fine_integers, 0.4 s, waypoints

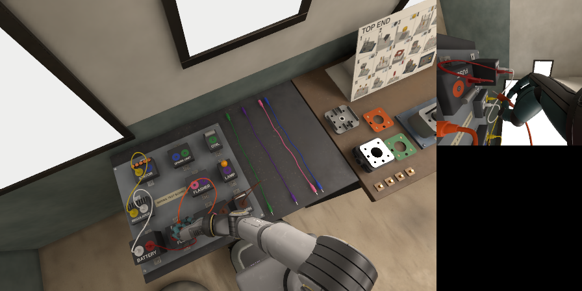R 396 273 132, 66 38 -64, -18 92 35, 2, tips 16 27 91, 16 47 91, 6 37 53. Base. Camera 282 130 901, 35 -11 -93, -45 -89 -6
39563,27294,13171,-471,23248,5189,232,1607,2702,9090,1579,4655,9137,576,3732,5337,0,0,0

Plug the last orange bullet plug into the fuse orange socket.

37982,27091,12264,-2915,21473,6676,0,1577,3236,8814,1643,4175,8879,576,3832,5236,1,-11,-1
